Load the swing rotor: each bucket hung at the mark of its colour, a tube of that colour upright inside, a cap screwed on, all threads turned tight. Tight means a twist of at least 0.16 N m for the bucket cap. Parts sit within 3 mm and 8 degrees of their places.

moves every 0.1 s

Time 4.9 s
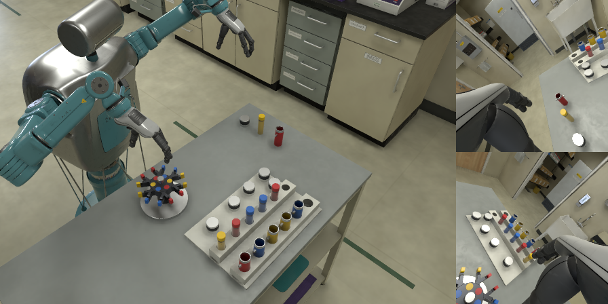C545 R448684436500600500591500459096t515488623i521606624m504606625e372670410 L506674555500600500409500541096t515512623i521394624m504394625e469664625

Lm500501500
R493499501 L504505496t500494501i500506501m500506500
R482497503 L511514491500501500500t500489501i500511501m500512500
R469494504 L519524484500503500500t500489501i500512501m500512500
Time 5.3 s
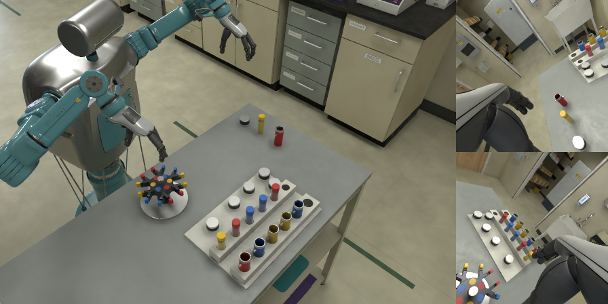C545 R443683437500600500591500459096t515488623i521606624m504606625e370670409 L509678552500600500409500542085t515504624i521404626m504403625e470665624

R459493506 L525531480500505500500t500488500i500512500m500512500
R453492507 L528535477500507500500t500488500i500511500m500512500
R450491507 L529537475500507500500t500488500i500510500m500512500
R449491507 L530538475500507499500t500488500i500511500m500512500
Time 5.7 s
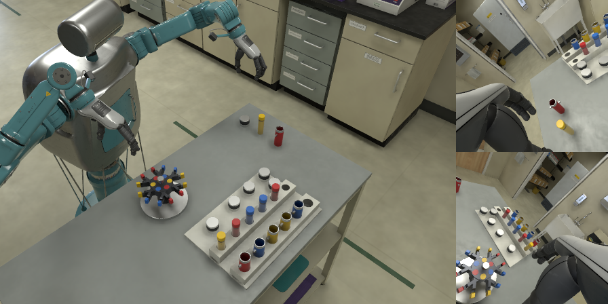C545 R423680440501600500591499459096t515488623i521606624m504606625e358672408 L521693542499600501414499551057t515489624i521417626m504418625e475671618

R449491508 L531538475499507499500t500489500i500510500m500507500e510515483
R451491508 L531538475499507499500t500497500i500505500m500505500e510512479
R453492507 L531538475500507499500t500498500i500503500m500504500
R461493505 L531538475500508499500t500501500i500502500m500501500
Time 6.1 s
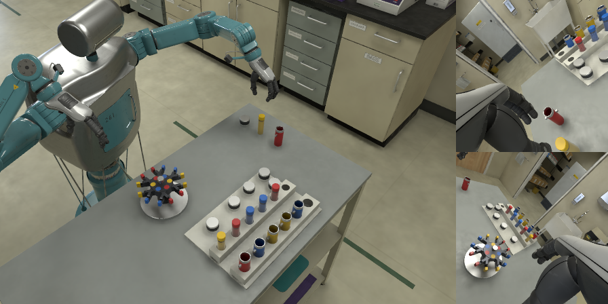C545 R403676442501600500591499459096t515488623i521606624m504606625e346674408 L534709531499600501420499560043t515483625i521425626m504425625e480677609

R470494504 L531538475499508499500t500493499i500506499m500502499
R481496503500501501500 L530536476499507499500t500498500i500501500m500501500
R492499502 L528534477500506499500t500496500i500502500m500502500
L523529480500505500500t500501500i500498500m500500501
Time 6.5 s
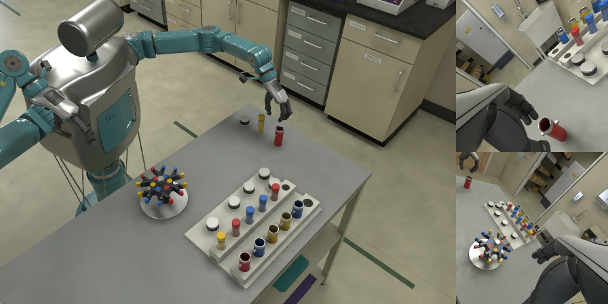C545 R396675444500600499591499458096t515488623i521606624m504606625e342674409 L546724522499600501426499567036t515479624i521428625m504427625e483685594

L518523484500504500500
R500500500 L511513491499503499500i500498500
L505505496
hold
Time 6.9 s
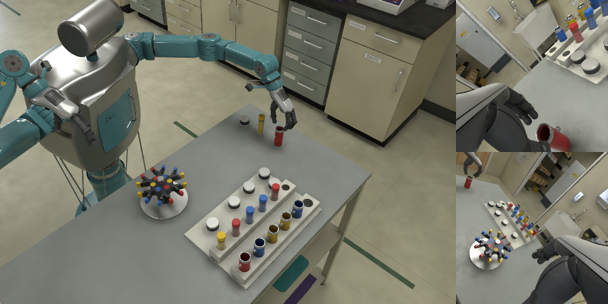C545 R396675444500600500591500458096t515488623i521606624m504606625e342674409 L550729518500600500429500570039t515480624i521426625m504426626e483689586

hold
L500501500
L500507501
L500513501t500498500i500503500m500504499
L500513500t500495500i500505500m500506499
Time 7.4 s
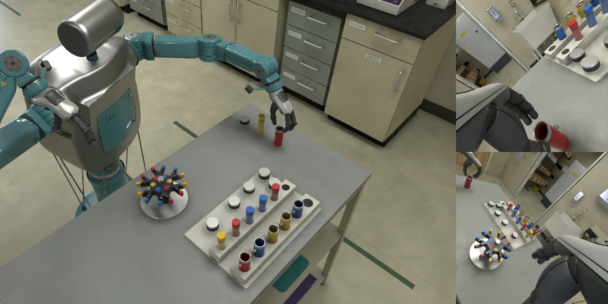C545 R396675444500600500591500458096t515488623i521606624m504606625e342674409 L550732518500600500429500570038t515480624i521427625m504427626e483690586

L499510499i500505500
L499506500t500496500i500505500m500505500
Lt500497500i500504500m500504500
Lt499500500i500501500
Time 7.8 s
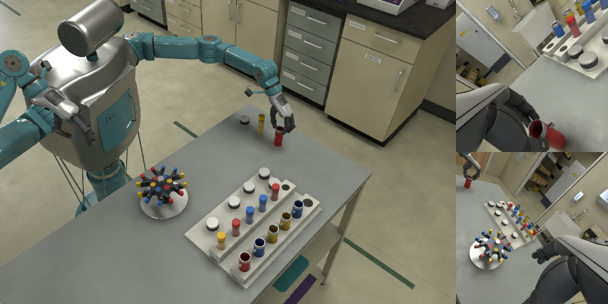C545 R396675444500600500591500458096t515488623i521606624m504606625e342674409 L550735518500600500429500570028t516476624i521432626m504434625e483692587

Lt500491498i500506498
Lt502480494i500512496m500504498
Lt503473491i499517494m500507497
L500499500t503476492i499516495
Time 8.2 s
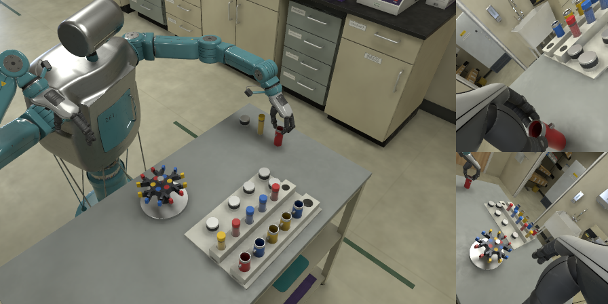C545 R396675444500600500591500458096t515488623i521606624m504606625e342674409 L550735518500600500429500570024t515473623i521434625m504434625e483692587

L499497499t503476492i499517495m500508497
L494491496
L486485493t502478493i499516495
L474484486t502479494i499515495m501507498e500487509
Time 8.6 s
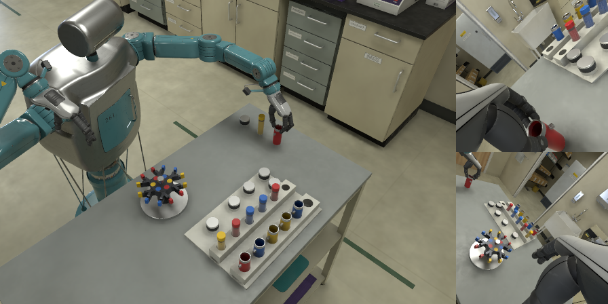C545 R396675443500600500591500458096t515488623i521606624m504606625e342674409 L548731517500600500429500570023t515473624i521434625m504435625e483690588

L463486480t502481495i499514496m501506498
L456486477t502483495i499512496m501505498
L454486476t502484496i499511497m500505498
L455486476t502485496i499510497
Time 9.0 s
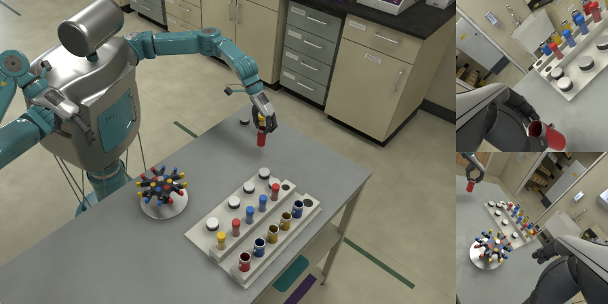C545 R396675444500600500591500458096t515488623i521606624m504606625e342674409 L530726507500600500428500570024t515473624i521434625m504434625e483685591

L455486476t502486496m500504498
L454486475e498487488
L454487475e497484485
L454487476t502483496i500511497m500505499e497487482
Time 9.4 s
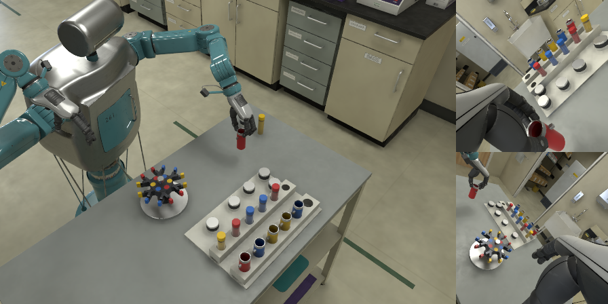C545 R396675444500600500591500458096t515488623i521606624m504606625e342674409 L511720497500600500428500570024t515474624i521434625m504435624e482680586

Re496499501 L454487476t502482495i500512497e496489479
L454487475i499513496e494487475
L454487475500500500500
L454489476t502484496i499512497
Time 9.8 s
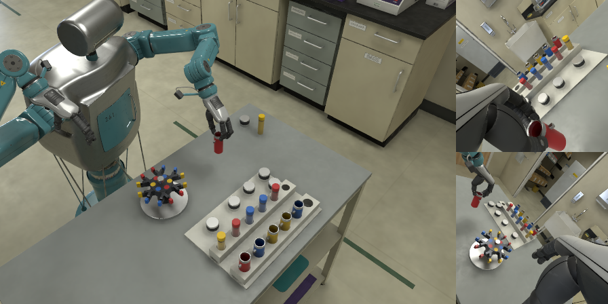C545 R396675444500600500591500458096t515488623i521606624m504606625e341674409 L491715486500600500428500570024t515473624i521434625m504435625e480675576

L454489476
L454489476t502485496i500511497
L453488475t502486496m501504498
L454489475t502487496i499510497e481485466
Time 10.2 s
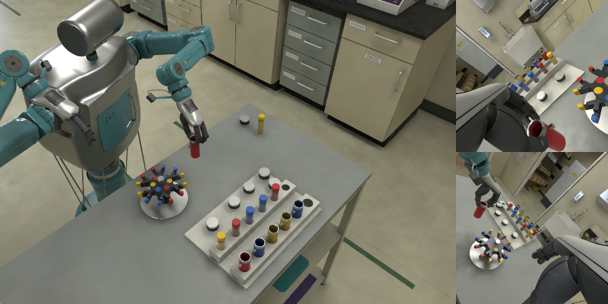C545 R396675444500600500591500458096t515488623i521606624m504606625e341674409 L471710476500600500428500570024t515473624i521434626m504435625e475670563

L454491475t501487497i499509497
L454492476e474483467
L453492476t502484496i499511497e471480470
L455495477t502483496e471485471
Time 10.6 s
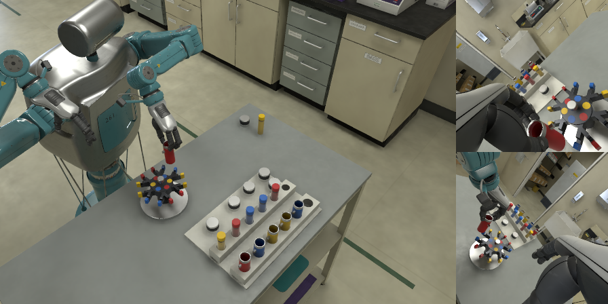C545 R396675444500600500591500458096t515488623i521606624m504606625e341674409 L452706465500600500428500570024t515474624i521434625m504435625e464663549

L460499478e473495471
L470504484e480500478
L480508490t502485496e488503486
L490505495e493501492
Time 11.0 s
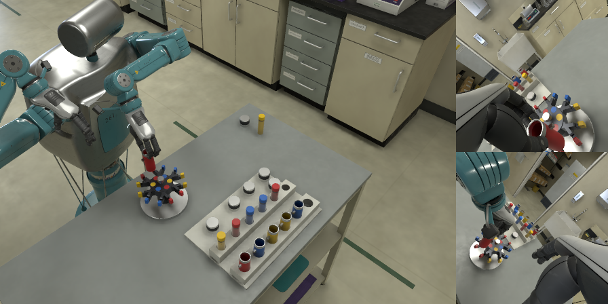C545 R396675443500600500591500458096t515488623i521606624m504606625e341674409 L438708458500600500428500570024t516473624i521434625m504434625e455662540

Lt501486496i500510497
Lt501487496m500504499
L501500500
L500500500500499500500
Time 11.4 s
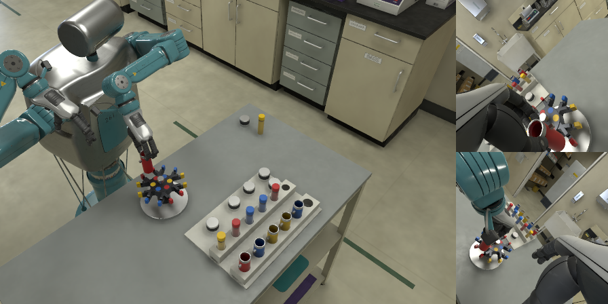C545 R396675443500600500591500458096t515488623i521606624m504606625e341674409 L437708457500600500428500570024t515474624i521434625m504434625e455662539

L501502501499497501500t501485496i499511497
L502505501498496502500t502483495m500505498
L502508501i499512496
L500511500
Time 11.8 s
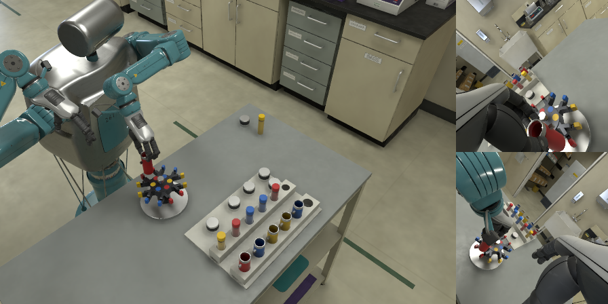C545 R396675444500600500591500458096t515488623i521606624m504606625e341674409 L438710458498600498426500567024t515473624i521434625m504435625e456663540

L499518500
L500525500
L501528500t502482495i500513496
L500526500
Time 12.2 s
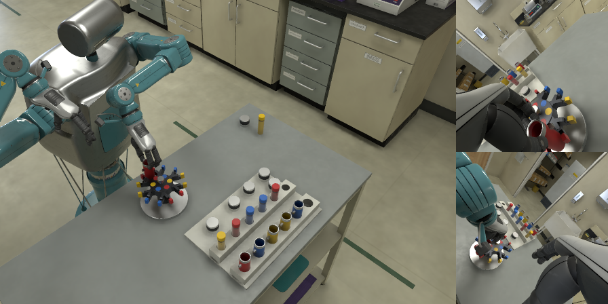C545 R396675444500600500591500458096t515488623i521606624m504606625e341674409 L438720458498600498426500567024t515473624i521434625m504435625e457668539

L499520500
L499513500
L500509500e502510498
L500505500e503511499
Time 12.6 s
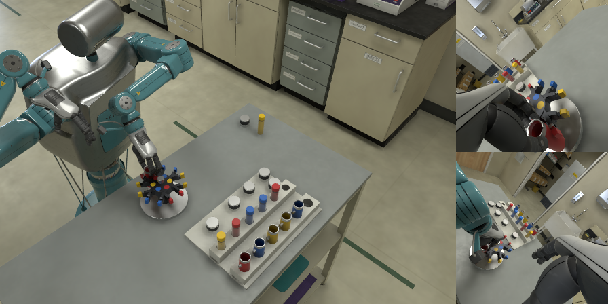C545 R396675444500600500591500458096t515488623i521606624m504606625e341674409 L437727458499600498426500567024t515473624i521434625m504435625e458672538

L500503500
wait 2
Lt501486497i499509498m501504499
Lt500495499i500503499m500501500
Lt500501500i500499500m500499500
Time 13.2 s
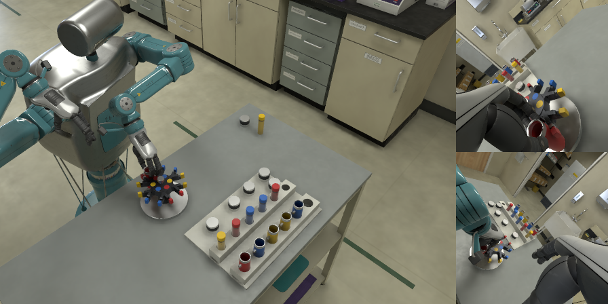C545 R396675444500600500591500458096t515488623i521606624m504606625e341674409 L437727458498600498426500567026t515475624i521433625m504434625e459674538

Lt500501500i500499500m500499500
Lt500501500i500498500m500498500
Lt500502500i500498500m500497500
Lt500505500i500494500m500493500
Lt500506500
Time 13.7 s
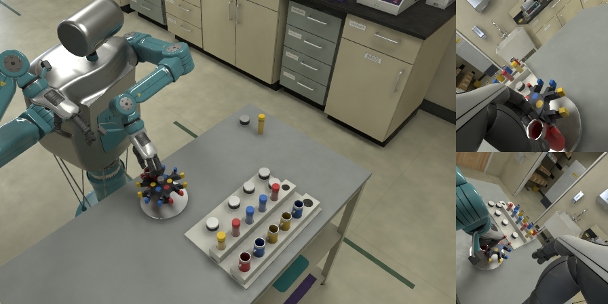C545 R396675444500600500591500458096t515488623i521606624m504606625e341674409 L437727458498600498426500567035t515479624i521428625m504429625e459674538

Lt500503500i500496500
Lt500501500m500498500
L500498500
L500490500
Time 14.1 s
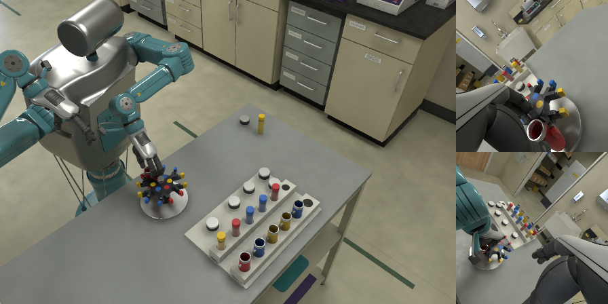C545 R396675444500600500591500458096t515488623i521606624m504606625e341674409 L437727458498600498426500567040t515481624i521426625m504426625e459674538

L500481500
L500471500
L500463500501500499500
L500459500e489470504
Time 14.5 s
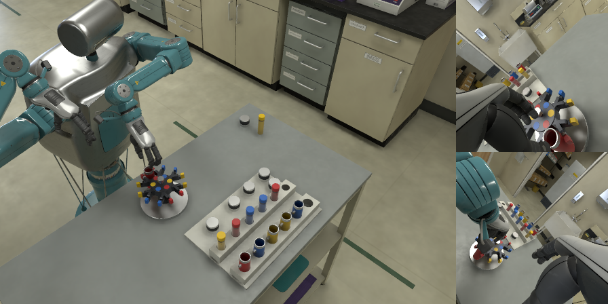C545 R396675444500600500591500458096t515488623i521606624m504606625e341674409 L437714458499600499426500567040t515481624i521426625m504426625e457669538

L499461500501500499500e485464505
L500468500501500499500e486470505
L500478499e490482503
L500489499
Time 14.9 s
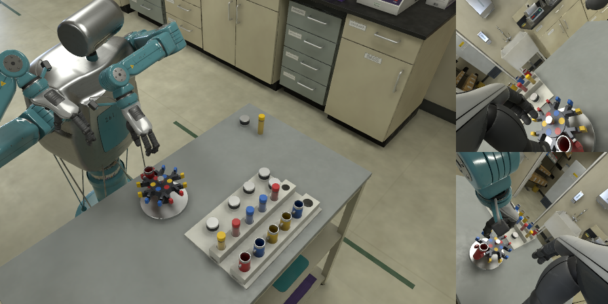C545 R396675444500600500591500458096t515488623i521606624m504606625e341674409 L437702457500600500426500567040t515481624i521426625m504426625e452657540

L500497500
hold
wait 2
B501502495
B502505487
